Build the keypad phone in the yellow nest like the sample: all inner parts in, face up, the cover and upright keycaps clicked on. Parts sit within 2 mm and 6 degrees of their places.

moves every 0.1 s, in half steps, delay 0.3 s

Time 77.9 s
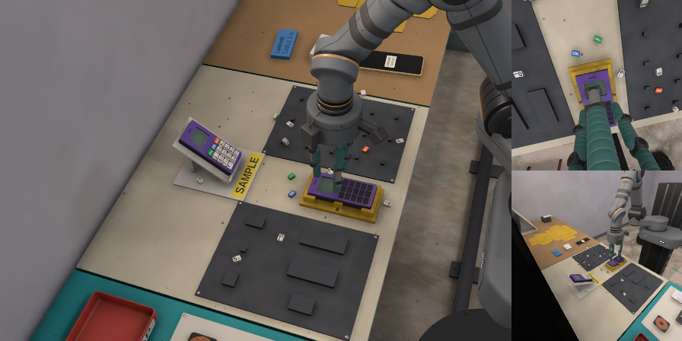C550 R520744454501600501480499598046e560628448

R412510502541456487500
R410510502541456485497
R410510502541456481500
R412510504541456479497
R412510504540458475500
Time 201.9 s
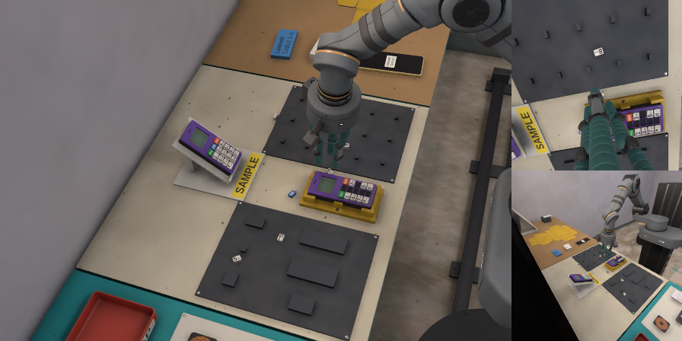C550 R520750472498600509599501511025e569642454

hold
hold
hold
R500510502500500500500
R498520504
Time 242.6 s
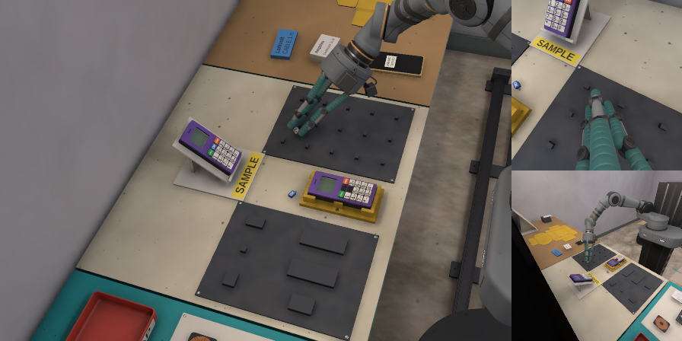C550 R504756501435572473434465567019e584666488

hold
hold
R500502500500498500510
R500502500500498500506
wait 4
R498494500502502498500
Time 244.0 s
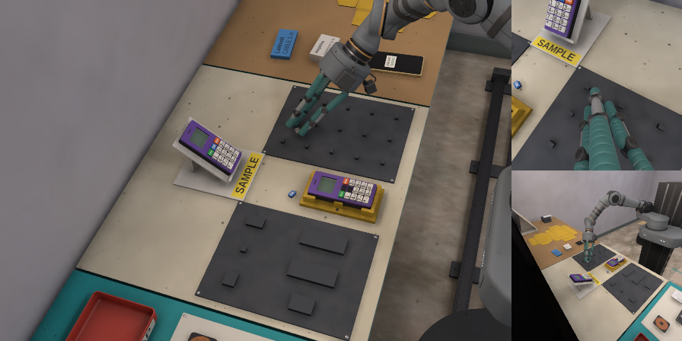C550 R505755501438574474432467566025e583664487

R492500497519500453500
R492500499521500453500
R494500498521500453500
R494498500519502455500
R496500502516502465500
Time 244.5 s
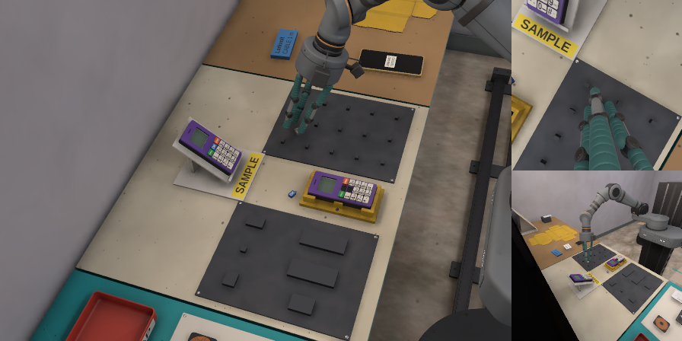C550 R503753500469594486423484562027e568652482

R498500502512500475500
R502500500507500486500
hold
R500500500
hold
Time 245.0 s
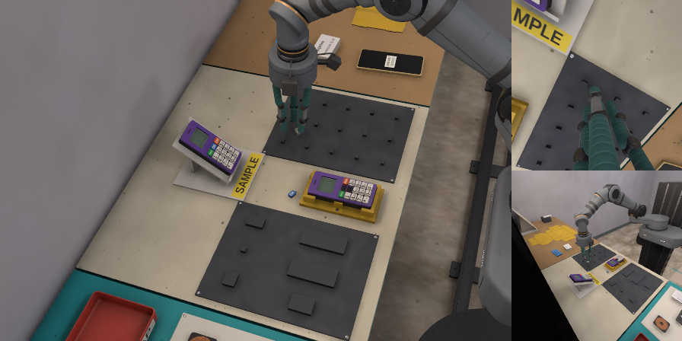C550 R502753500499600499420500561029e549652476

hold
R502506500
R504514498500498500500
R504520498500496500500
R502522498500496500500
R502516498
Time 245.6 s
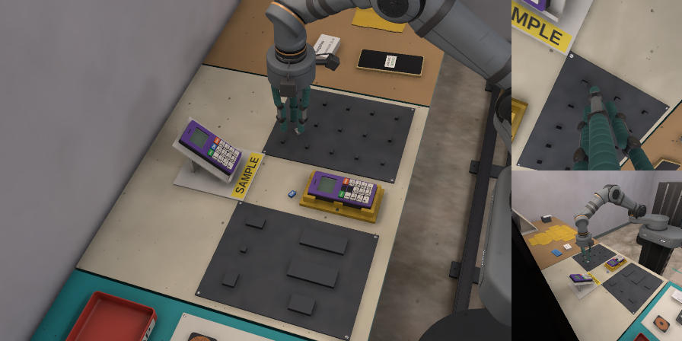C550 R502753500500600500421500561029e548652475

R500508500
R500504500
R500502500500500500487
R500500500
hold
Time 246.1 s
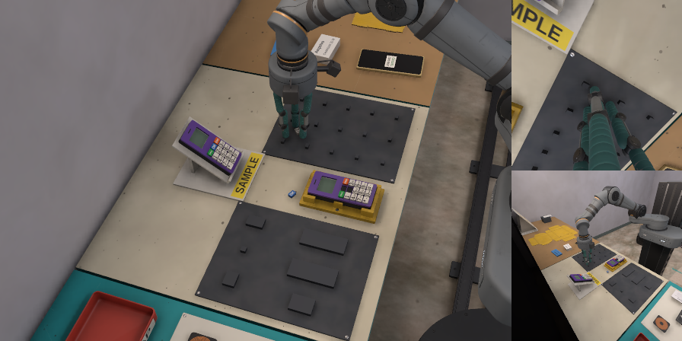C550 R503758500500600500419500559029e548654476

hold
hold
hold
hold
R500494498500502500500
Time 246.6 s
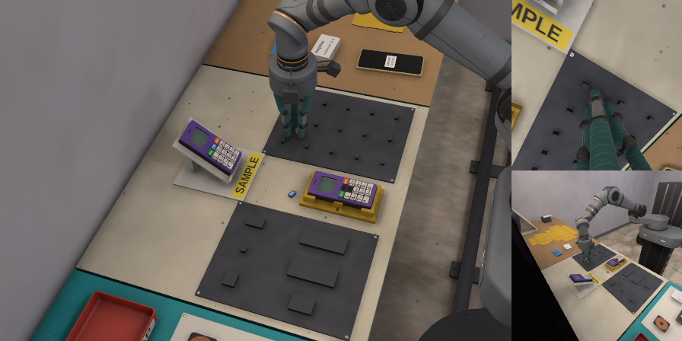C550 R503758500500600500419500559019e548654476

R502486494500510500500
R509482485500534500500
R516482475500558500500e519484485
R520486465500576500500
R525488462498588500500
R525492458498596500500
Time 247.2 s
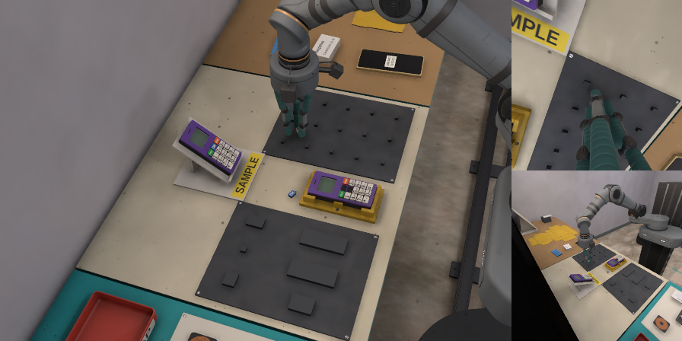C550 R504755498500600500431500572019e549652474

R525492458498598500500
R525490458498596500500
R525490460498596500500
R525492458500596500500e526486476
R525492458500596500500
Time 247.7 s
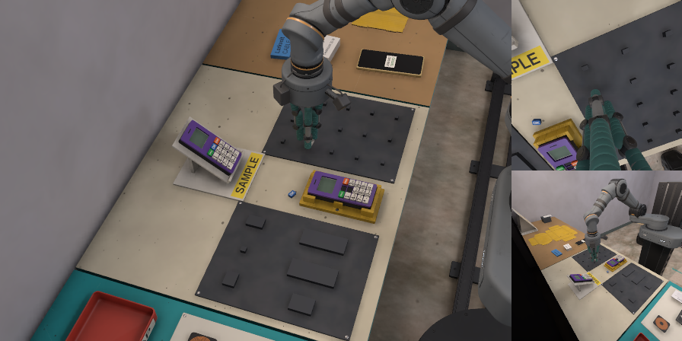C550 R510752487500600500507500600019e555646469

R525490458498596500500
R523490459498596500500
R523492457498598500500
R525492458498598500500
R525492458500596500500
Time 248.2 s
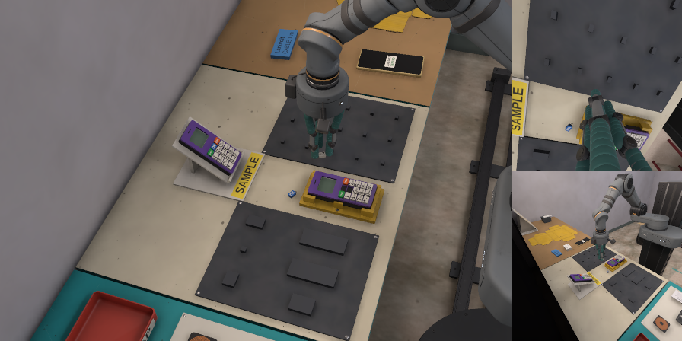C550 R517750476500600500582500557019e561641462

R525492458500596498500
R523494457498596498500
R525494458498596500500e528496476
R525494460500596500500
R525496458500596500500
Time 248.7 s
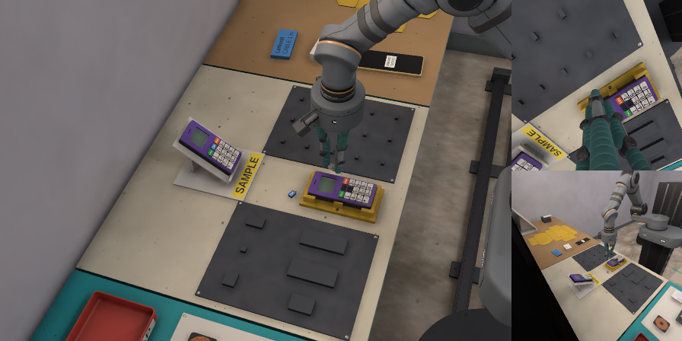C550 R524748464501600500596499472019e567636456

R523502459498592500500
R520506465498584500500
R516508475500562500500
R511508485500536498500
R502506494500516500500
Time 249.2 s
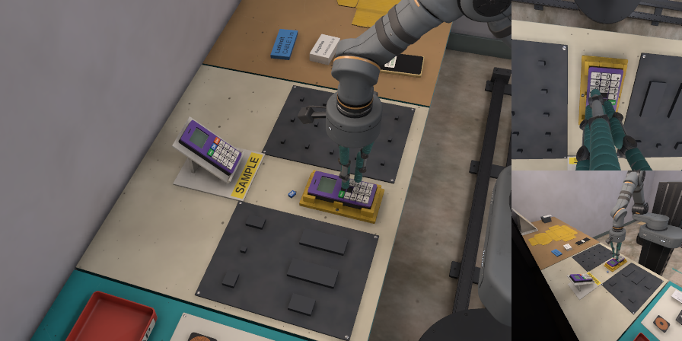C550 R530747453500600500540500409019e573634450

hold
R500500500
hold
hold
R500504500
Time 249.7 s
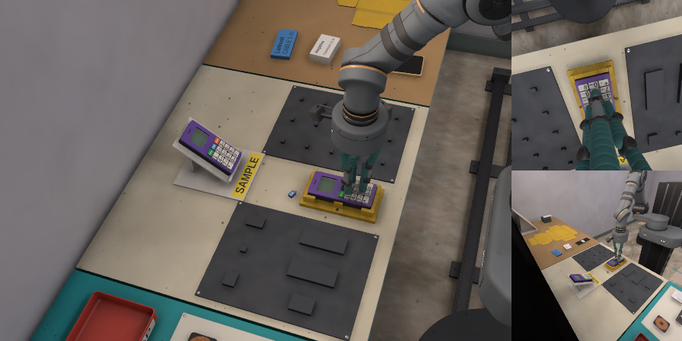C550 R532749451500600500517500401019e574634447

R500506500500502498500
R500506500
R498506500
hold
R500502500500500502510
R500500500500500502506
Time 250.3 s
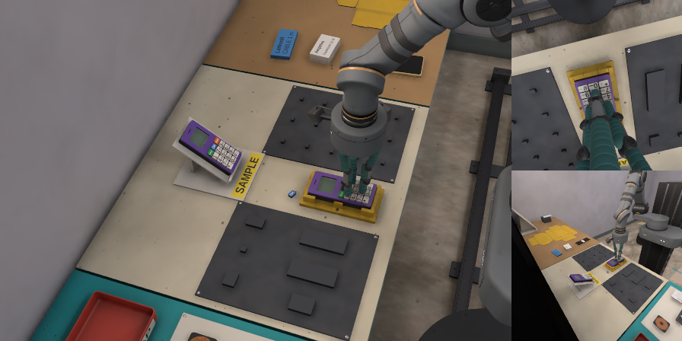C550 R532750451501600500516500401019e574635447

hold
R500500500
hold
R500494500
R500488498496500498500
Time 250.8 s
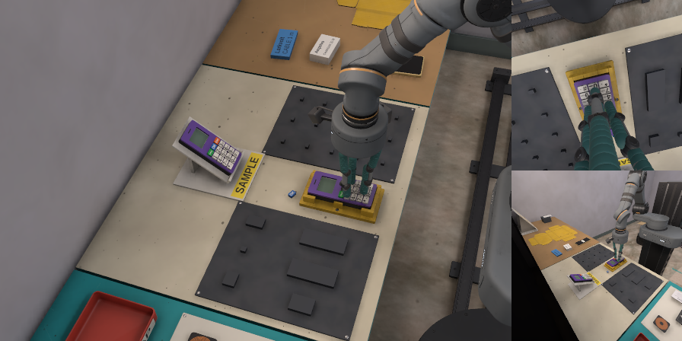C550 R532750450500600500516500401025e574635447

R499488482478500495500
R494490466460500493500
R494498472468500498500
R497506488
R502512494
R500516496
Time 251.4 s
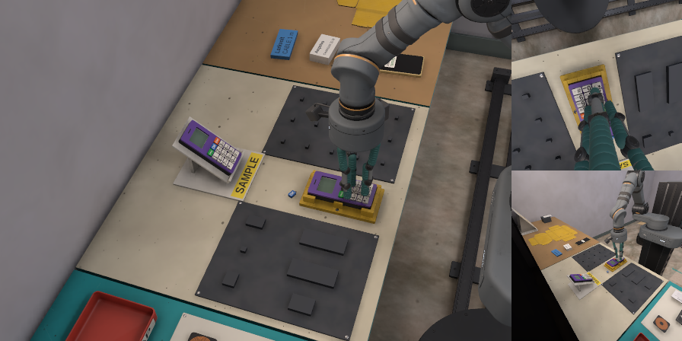C550 R531748447504599485516485402025e572635451

R500522496
R500526494
R503526492
hold
hold
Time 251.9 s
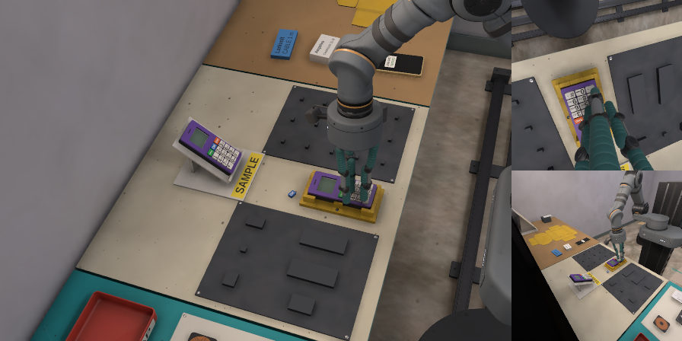C550 R531749445502598481516480403025e571636452

R500508496
R500492500
R500482502
R500474502496498500500
R496482502498484502500
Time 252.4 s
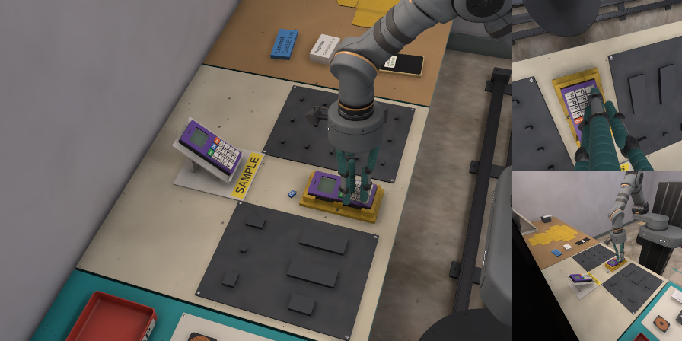C550 R531749445502598482516482403025e571636452

R486496505502466506500
R473504508503442510500e486514497
R465504512503422516503e480516501
R463504514505410516500
R461504515505406516500
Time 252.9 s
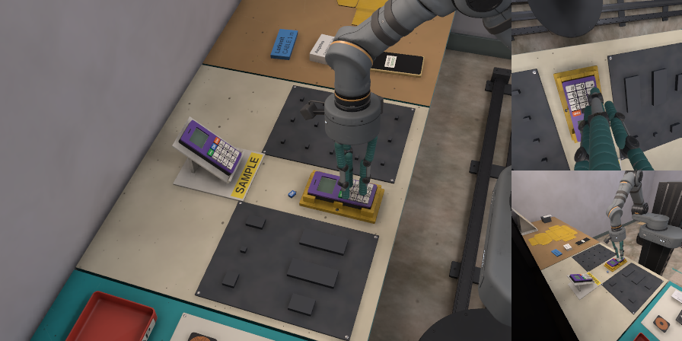C550 R529745446503598480528480406025e572635453

R461506515505406514500
R461504515505406514500
R461504515505404514500
R461504515507404512500
R461504515507406511500
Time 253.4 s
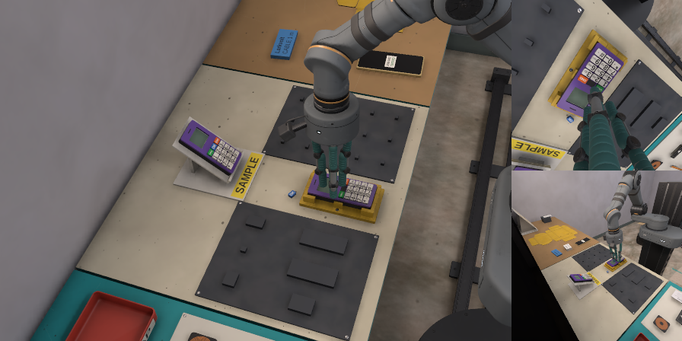C550 R520746449503599486589491456028e565638453

R461504513507406509500e474514496
R461506513505406508500e476516498
R461508513506404506500e474514498
R461514515508406505500e468518498
R463524514508412505500e468522498
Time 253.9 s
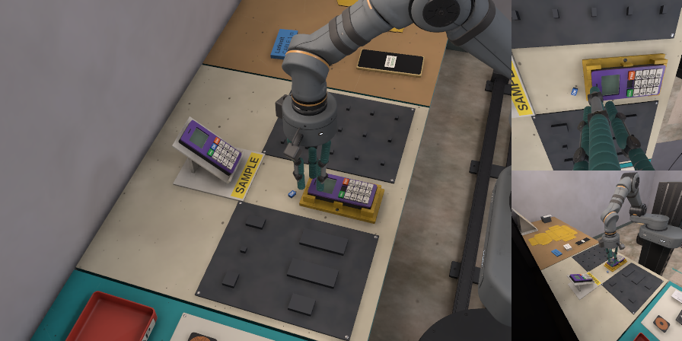C550 R509747453501600493591501541028e557641452

R473530510506430502500
R482528507504454502500
R490518503502476502500
hold
hold
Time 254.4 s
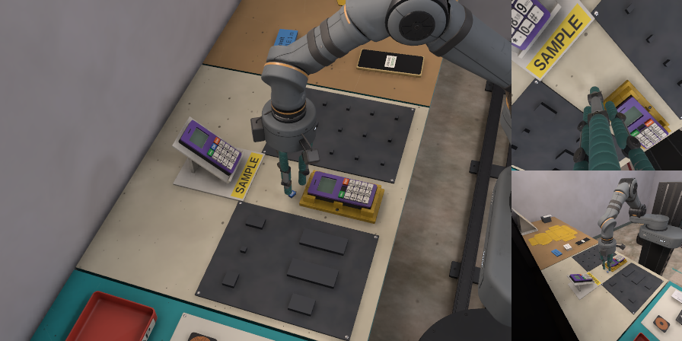C550 R500752457501600499533501594028e548646452

hold
R500506500
R502512502
R502518502
R502520500
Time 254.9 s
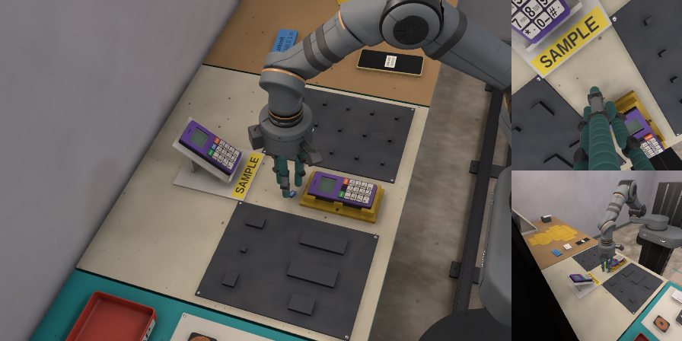C550 R498754457500600500523500597028e547648452

R500516500
R500508500
hold
R500500500500502500488
hold
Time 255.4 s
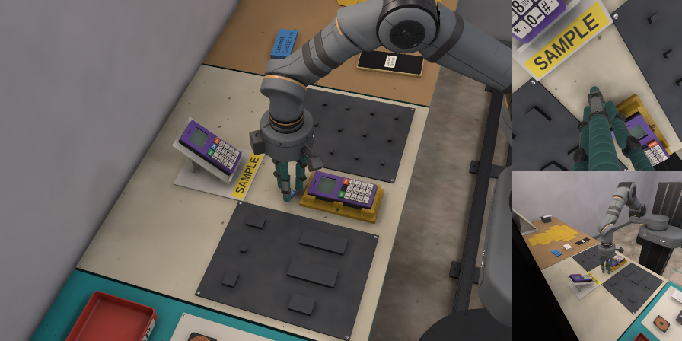C550 R499759458500600500523500597028e546650452

hold
hold
hold
hold
hold
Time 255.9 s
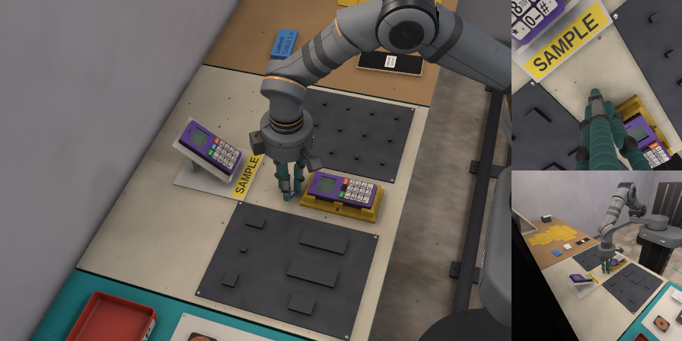C550 R499759458500600500524500597020e546650452

R500494500
R500486500
R500474500
R504464500500498500500
R518460497500490500500
R537464492500482498500
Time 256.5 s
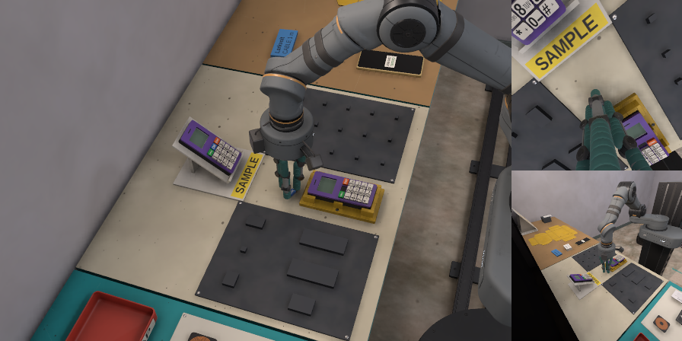C550 R499757458500600500524500597019e546649452

R565472488500472498500
R583480485500462498500
R589490486500460498500
R581502485498462498500
R559508490498474498500
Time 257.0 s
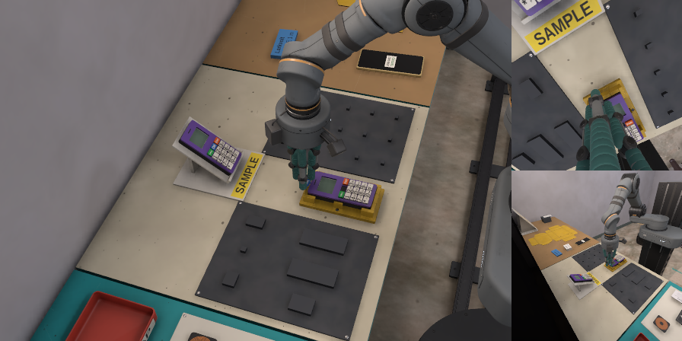C550 R509748456500600500507500600019e555641451

R532508494500486498500
R512504497500494498500
R504502498
hold
hold
